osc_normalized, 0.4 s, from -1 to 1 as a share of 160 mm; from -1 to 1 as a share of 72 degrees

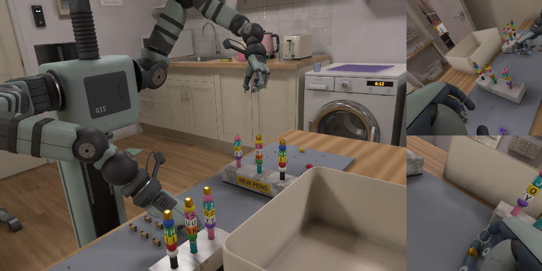R 585 -128 10, 0 42 -91, 100 -1 0, 3, tips 15 27 90, 15 47 92, 5 37 55, -8 34 49. L 471 271 218, -15 -31 -94, -91 42 1, 16, tips 14 -19 91, 14 -59 91, 5 -37 62, -9 -34 55. Base. Camera 1003 -509 410, -65 69 -32, 74 67 -8

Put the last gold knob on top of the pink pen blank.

[-0.058, 0.281, 0.292, 0.002, -0.006, -0.001, 1.00, 0.001, -0.023, 0.008, -0.003, 0.016, 0.014, 0.000, 0.006, -0.005, 0.000, 0.007, -0.007, -0.001, -0.003, 0.001, 0.000, 0.000, 0.000, 0.58, 0.000, 0.000, 0.000, 0.000, 0.000, 0.000, 0.000, 0.000, 0.000, 0.000, 0.000, 0.000, 0.000, 0.000, 0.000]
